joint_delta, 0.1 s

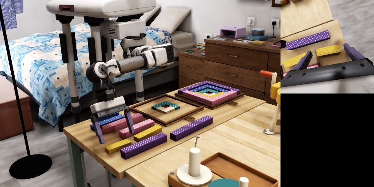R joints 20 102 93 75 105 87 -82, 662 -539 913, 45 -11 -89, -24 -97 0, 105. Torso joints 550. Camera 1337 -1129 1391, -64 68 -35, 74 68 -4

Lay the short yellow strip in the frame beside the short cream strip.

R499493506503506493496500
